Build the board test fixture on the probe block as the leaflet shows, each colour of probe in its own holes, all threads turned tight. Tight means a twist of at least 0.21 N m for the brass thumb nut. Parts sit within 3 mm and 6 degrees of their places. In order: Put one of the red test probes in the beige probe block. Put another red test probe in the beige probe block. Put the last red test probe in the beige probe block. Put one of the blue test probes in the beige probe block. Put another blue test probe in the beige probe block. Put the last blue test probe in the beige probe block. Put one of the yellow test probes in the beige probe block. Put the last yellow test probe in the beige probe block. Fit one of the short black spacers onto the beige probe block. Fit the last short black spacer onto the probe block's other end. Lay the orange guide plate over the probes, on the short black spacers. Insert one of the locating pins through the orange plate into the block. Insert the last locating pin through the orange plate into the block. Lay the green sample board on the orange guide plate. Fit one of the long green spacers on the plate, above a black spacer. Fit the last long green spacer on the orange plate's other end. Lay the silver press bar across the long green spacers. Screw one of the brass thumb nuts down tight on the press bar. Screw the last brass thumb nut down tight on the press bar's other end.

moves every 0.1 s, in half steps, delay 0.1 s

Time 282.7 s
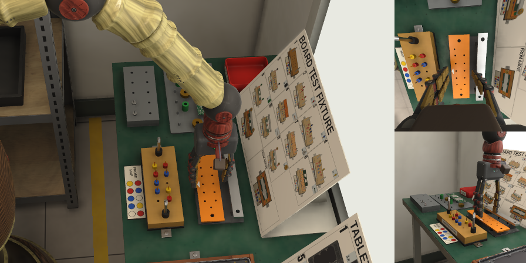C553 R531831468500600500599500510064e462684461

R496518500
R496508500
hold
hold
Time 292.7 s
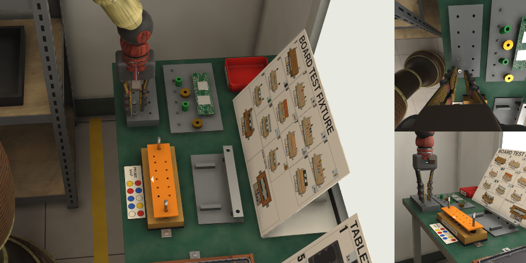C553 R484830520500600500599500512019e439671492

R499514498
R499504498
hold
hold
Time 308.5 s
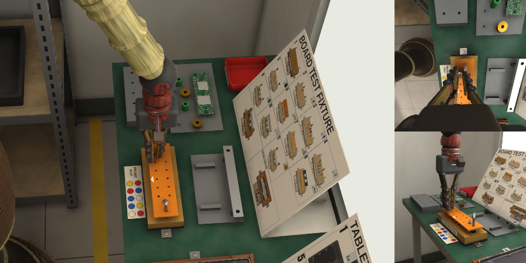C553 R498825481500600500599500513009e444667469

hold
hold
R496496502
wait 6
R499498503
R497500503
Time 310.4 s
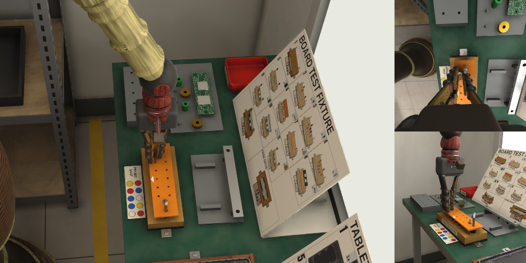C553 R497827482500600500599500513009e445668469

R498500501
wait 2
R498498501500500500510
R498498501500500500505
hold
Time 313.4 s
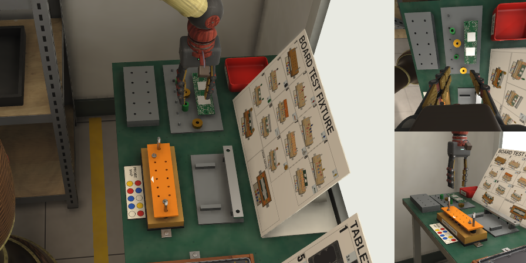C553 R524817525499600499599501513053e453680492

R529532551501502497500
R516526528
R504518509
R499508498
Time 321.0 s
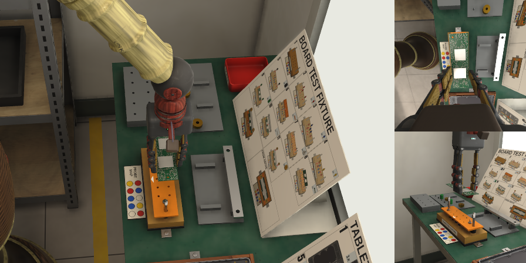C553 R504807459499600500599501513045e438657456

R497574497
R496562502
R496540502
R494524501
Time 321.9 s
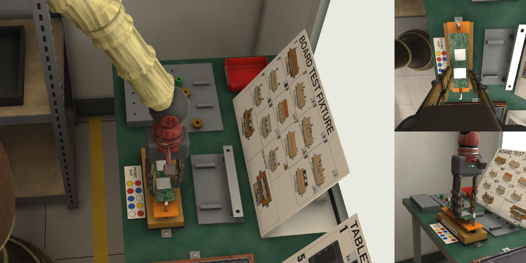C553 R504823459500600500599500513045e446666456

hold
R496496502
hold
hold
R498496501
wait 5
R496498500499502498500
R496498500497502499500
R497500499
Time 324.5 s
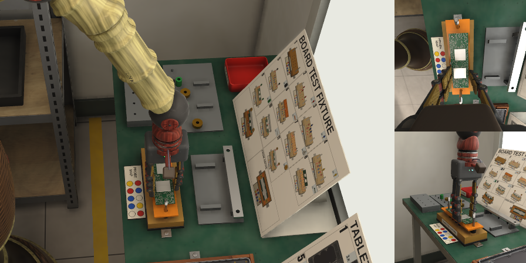C553 R504826459500600499599500512045e448668456

R496496502500500500510
R498496501500500500509
hold
hold
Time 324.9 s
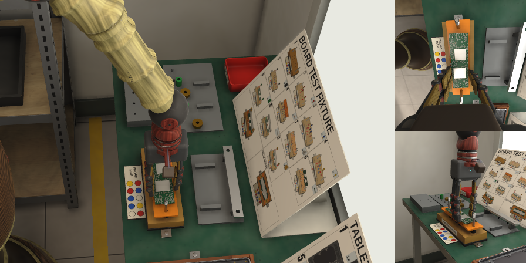C553 R504826459500600499599500512045e448668456

hold
hold
hold
hold
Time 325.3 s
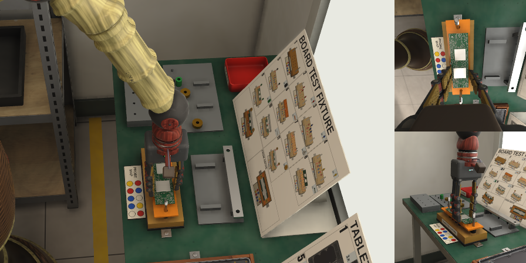C553 R504826459500600499599500512052e448668456

hold
hold
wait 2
R497484499
R498468501
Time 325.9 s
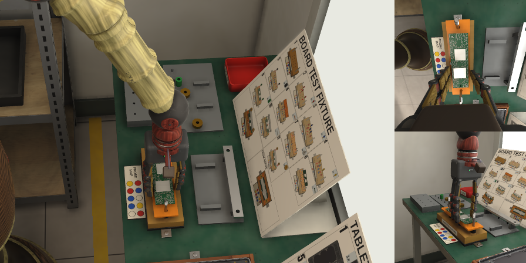C553 R504825459500600499599500512054e447668456

R499442507
R499426518500500500474
R507426545
R512440571
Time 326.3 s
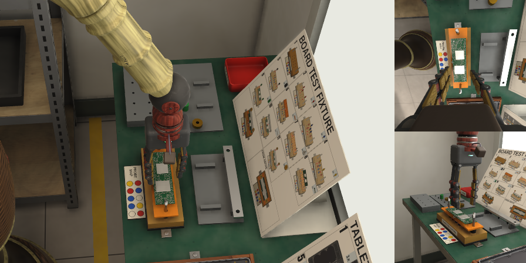C553 R504811464500600499599500512054e440659459

R518462590
R519484599
R516500602
R516508602
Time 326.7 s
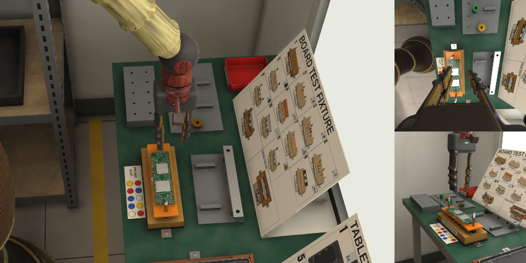C553 R508807485500600498599501512034e440660469

R515514600504500498500
R515520598
R517526598
R516532596
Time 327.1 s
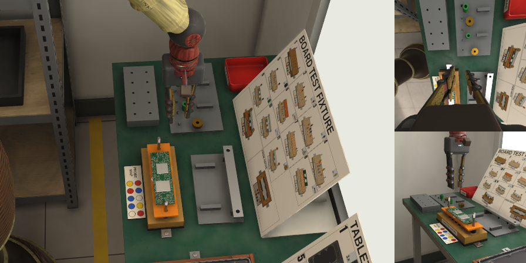C553 R512812507500600499599500512028e445667481

R516536591
R515538585502498499500
R511538570
R507536551504500498500
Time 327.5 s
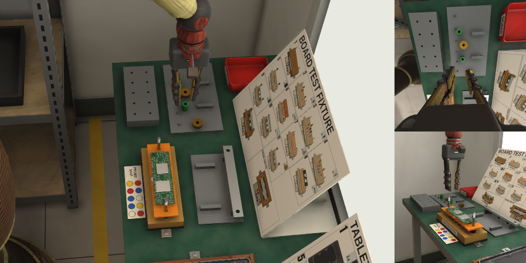C553 R516820526499600499599501513028e449677492

R503530527
R501520508
R499508498
R499500498
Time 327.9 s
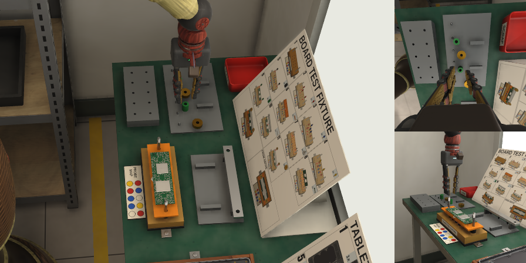C553 R516825530500600500599500513028e451681495

hold
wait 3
R498498496
hold
R499496498
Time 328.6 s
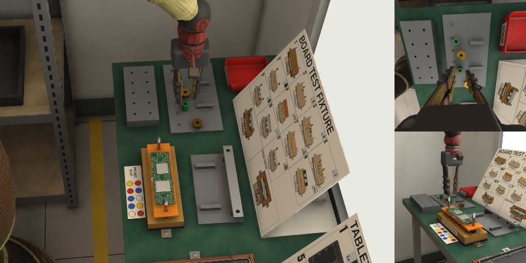C553 R516826529500600500599500513028e451681494

hold
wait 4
R497506499
R497518499
R499528498
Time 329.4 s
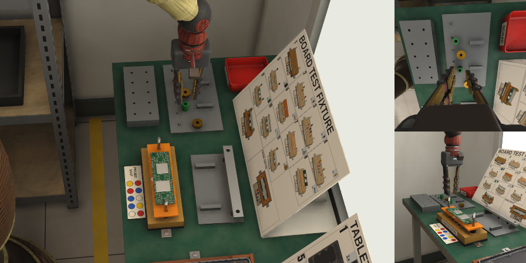C553 R516827529500600500599500513028e452683495

R499530498
R497524499
R497512499
R497504499
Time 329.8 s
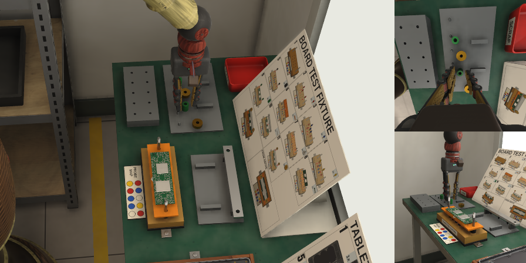C553 R516833529500600500599500513028e454687496

hold
hold
R499496498500500500472
hold
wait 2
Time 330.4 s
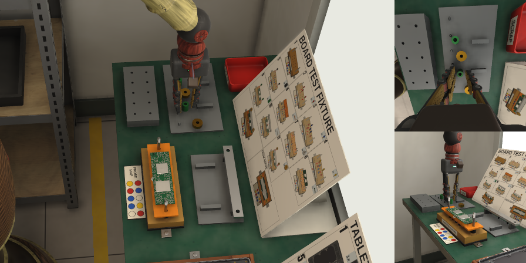C553 R516834529500600500599500513028e454687496

hold
hold
hold
hold
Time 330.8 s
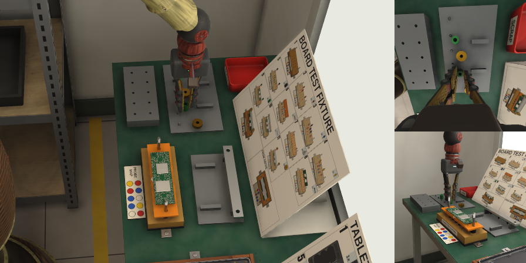C553 R516834529500600500599500513016e454687496

hold
hold
R499484498
R499468498
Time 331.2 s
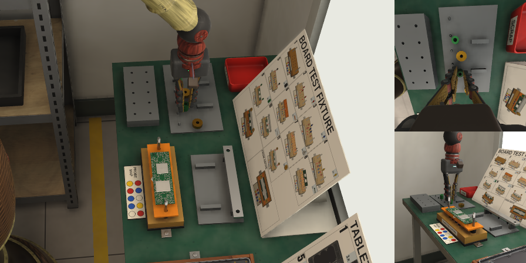C553 R516834529500600500599500513015e453686495

R498442501
R497422497
R496408482
R496410465
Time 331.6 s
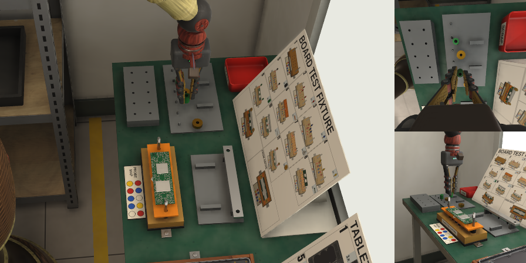C553 R516820529501600500599499513015e448676492

R490424441
R487440421
R486456408
R486468403
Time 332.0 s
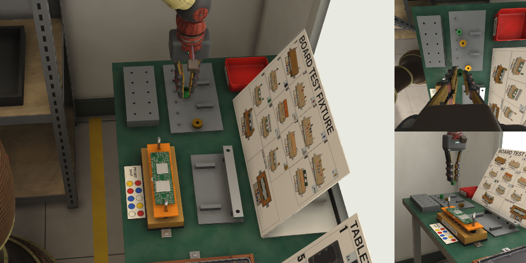C553 R515805515501600501599499513015e442664482

R485478400
R486484399
R485490400
R484494398
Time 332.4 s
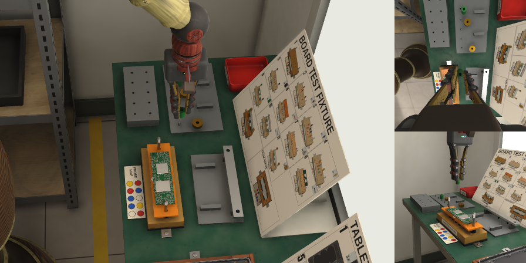C553 R512801493500600501599500513015e439658470

R484498398
R485500400
R483506401
R483510402
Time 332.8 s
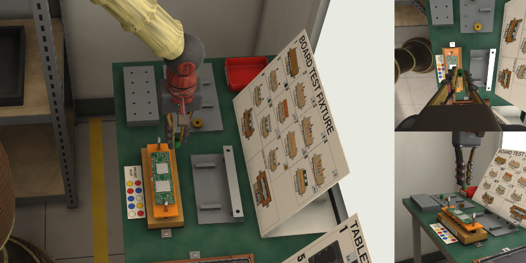C553 R509802470500600501599500513015e438656459

R484514404
R484516409
R487520425
R489522446
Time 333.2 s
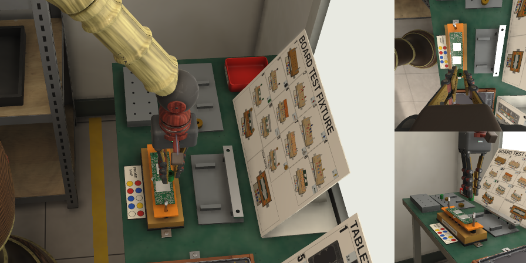C553 R506806450500600501599500513015e438657450

R493520470
R495516489
R497508499
hold
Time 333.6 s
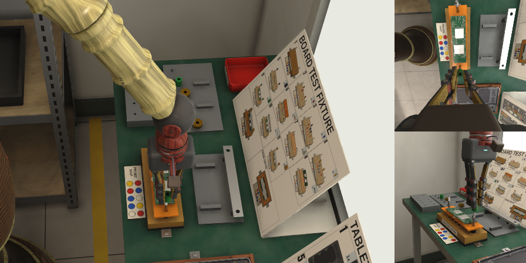C553 R506810444500600500599500513015e440660448

hold
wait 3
R496496502
hold
R496496502
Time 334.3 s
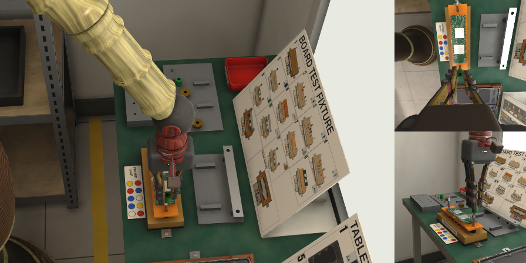C553 R506810444500600500599500513015e440659448

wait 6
R497498499
R497502499
R496504502
R496504502
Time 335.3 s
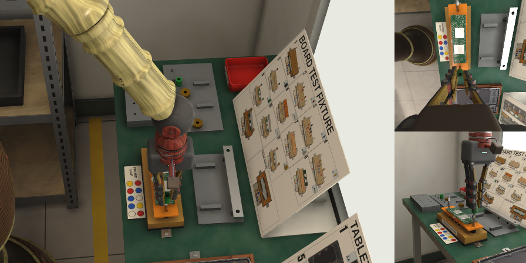C553 R506811444500600500599500513015e441660448

R498504501
R497502499
hold
hold
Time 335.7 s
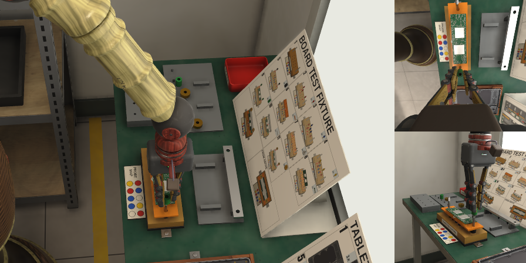C553 R506813444500600500599500513015e441661448

hold
R496510502
R498524501
R498536501
R500538500
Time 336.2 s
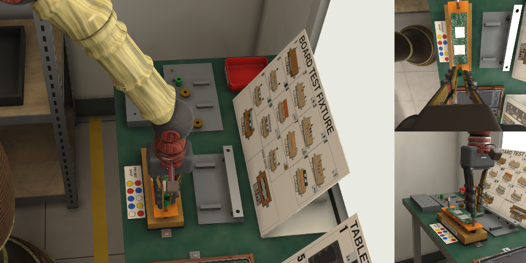C553 R506817444500600500599500513015e444664448

R498530501
R498516501
R498506501
hold
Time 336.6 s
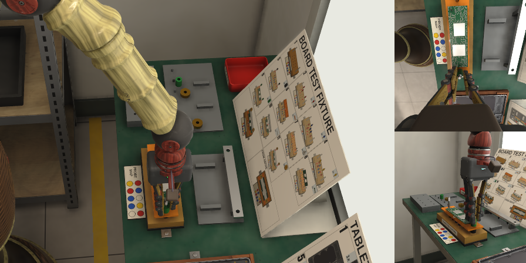C553 R506823444500600500599500513015e447667447

hold
R498498501502500499510
R498498501502500499509
R498498501500500500500
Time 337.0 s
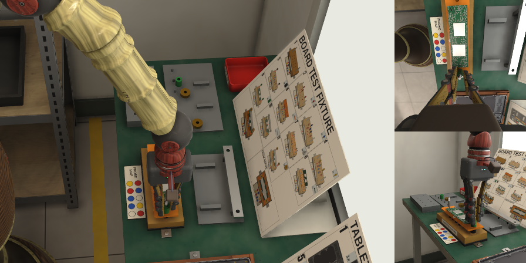C553 R506823444500600500599500513015e447667447

hold
hold
hold
hold
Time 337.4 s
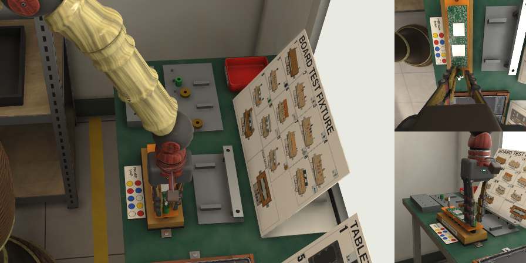C553 R506823444500600500599500513024e447667447

hold
hold
R497482499
R497464499
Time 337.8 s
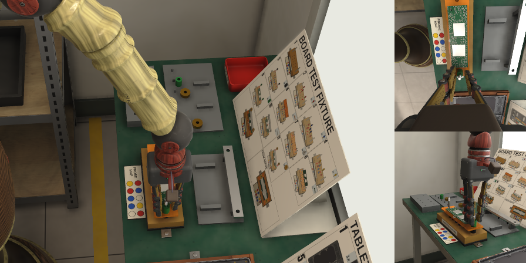C553 R506823444500600500599500513024e446666447

R498438501
R498422505
R500424524
R499438548500500500504
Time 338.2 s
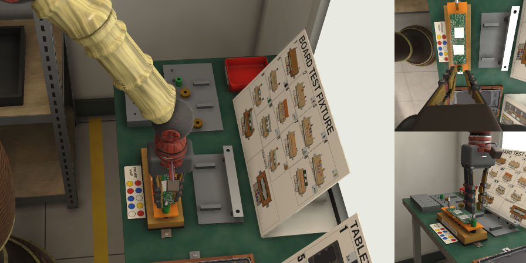C553 R506809445501600500599499513024e439658449

R503458577
R506474598
R506488609
R506496609
